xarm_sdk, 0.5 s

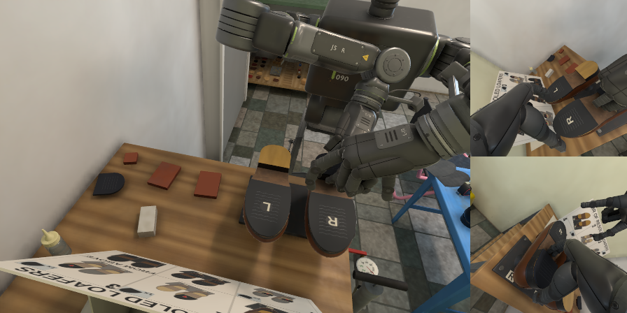R 417 -17 143, 5 -35 -94, 99 17 -1, 87, tips 15 -5 124, 23 97 125, 6 98 125, -10 41 61, -22 40 55. L 575 -1 243, 0 0 -100, -14 99 0, 96, tips 15 12 123, 24 -106 124, 6 -106 125, -10 -40 66, -21 -39 60. Base. Camera 907 -87 578, -68 -23 -70, -36 93 4
right.set_servo_cartesian([416.9, -17.2, 142.7, -179.1, 20.5, 100.1])
right.set_gripper_position(774)
right.move_thumb(15.3, -4.9, 124.1)
right.move_index(23.4, 97.4, 125.3)
right.move_middle(6.4, 97.7, 125.5)
right.move_ring(-10.3, 41.1, 60.5)
right.move_little(-21.6, 39.7, 54.9)
left.set_servo_cartesian([574.5, -1.5, 243.2, -179.9, 0.0, -172.0])
left.set_gripper_position(850)
left.move_thumb(14.9, 11.9, 123.1)
left.move_index(24.0, -106.1, 124.1)
left.move_middle(6.5, -106.4, 125.3)
left.move_ring(-9.7, -40.3, 65.7)
left.move_little(-21.3, -39.3, 59.7)
base.move(0.0, 0.0, 0.0)

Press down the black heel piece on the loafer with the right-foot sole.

right.set_servo_cartesian([404.0, -20.2, 165.8, -174.8, 20.3, 101.6])
right.set_gripper_position(779)
right.move_thumb(15.4, -4.7, 124.2)
right.move_index(23.3, 97.7, 125.3)
right.move_middle(6.3, 98.4, 125.4)
right.move_ring(-10.3, 40.7, 65.2)
right.move_little(-21.3, 38.6, 58.8)
left.move_thumb(15.0, 11.4, 123.2)
left.move_index(23.9, -106.4, 123.9)
left.move_middle(6.6, -106.8, 125.4)
left.move_ring(-9.8, -40.4, 65.4)
left.move_little(-20.7, -39.4, 59.1)
base.move(0.1, -0.1, 0.0)
